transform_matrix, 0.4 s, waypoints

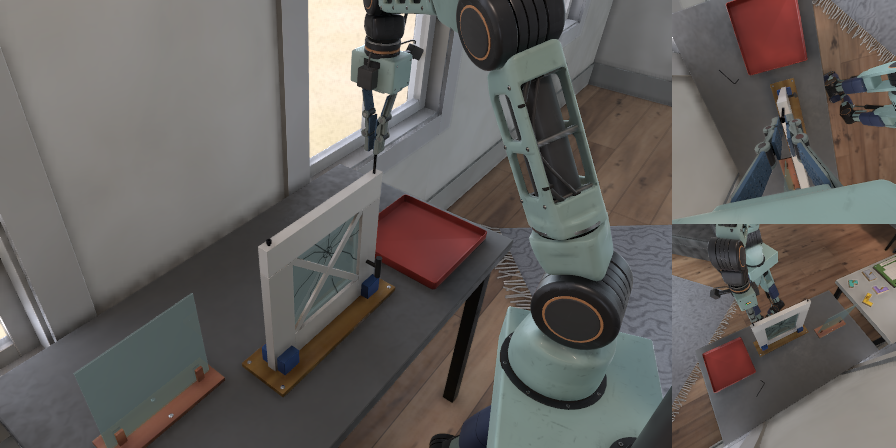R 401 -347 413, 1 0 -100, -94 35 -1, 8. Base. Camera 191 581 934, 23 -76 -61, -95 -31 2
matrix: -0.351 -0.936 0.007 0.401 -0.936 0.351 -0.004 -0.347 0.001 -0.008 -1.000 0.413; gripper: 0.008
base: 0.000 0.000 0.000

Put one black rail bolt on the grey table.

matrix: -0.347 -0.936 0.064 0.354 -0.924 0.352 0.147 -0.330 -0.160 -0.008 -0.987 0.444; gripper: 0.000
